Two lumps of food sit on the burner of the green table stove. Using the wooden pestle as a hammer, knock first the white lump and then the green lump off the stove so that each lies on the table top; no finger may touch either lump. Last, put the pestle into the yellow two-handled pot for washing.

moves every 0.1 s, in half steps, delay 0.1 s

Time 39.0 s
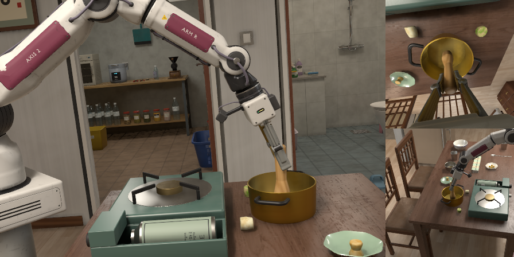C511 R550576506537593501496500600026

hold
hold
hold
R496496499500500500503
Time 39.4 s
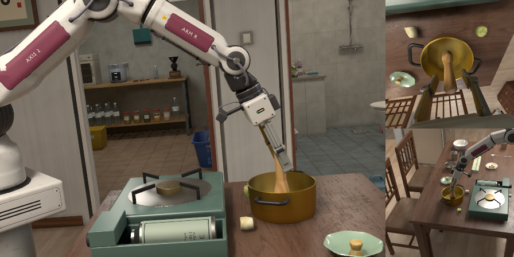C511 R550576506537593502496500600066

R488488499
R476470500500500500508
R460450499
R443430498500500500511
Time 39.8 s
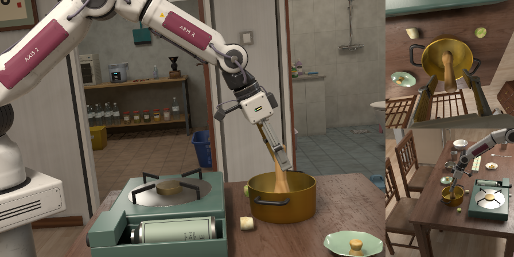C511 R548573506537593502496500600077

R430416496
R427412497501500503508
R430414496501500503500
R442430497501500503503
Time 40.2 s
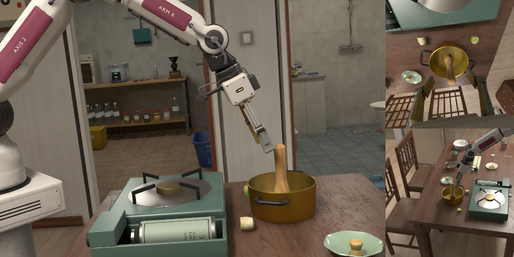C511 R536559506537593502496500600097

R458448498
R475470498
hold
R496496499500500500500
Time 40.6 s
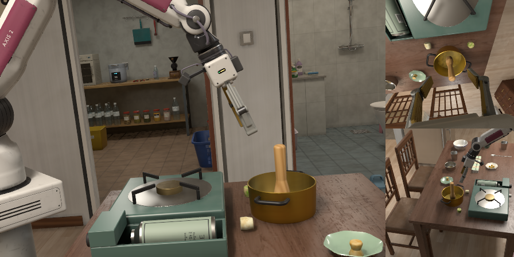C511 R529550506537593502496500600100

hold
hold
hold
hold
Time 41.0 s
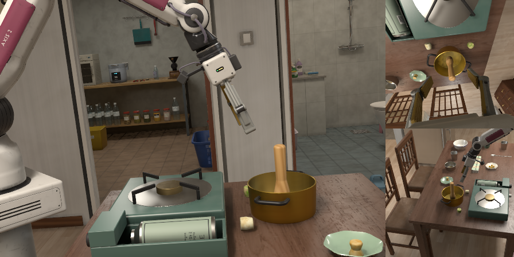C511 R529550506537593502496500600100

hold
hold
hold
hold
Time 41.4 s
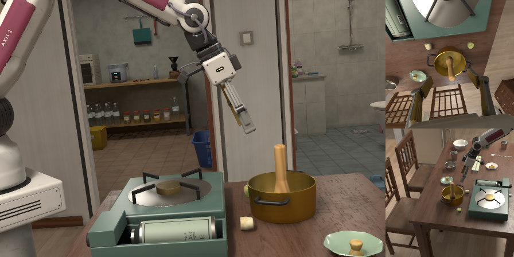C511 R529550506537593502496500600100

hold
hold
hold
hold
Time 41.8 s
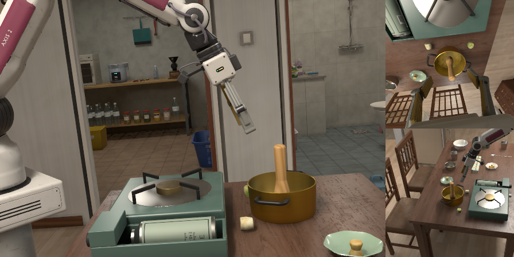C511 R529550506537593502496500600100

hold
hold
hold
hold
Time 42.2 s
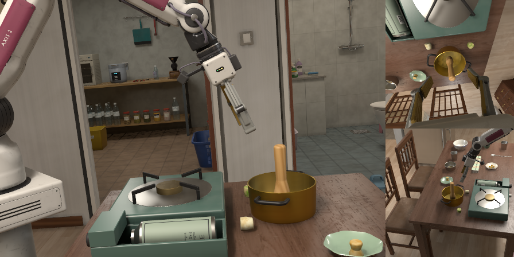C511 R529550506537593502496500600100

done
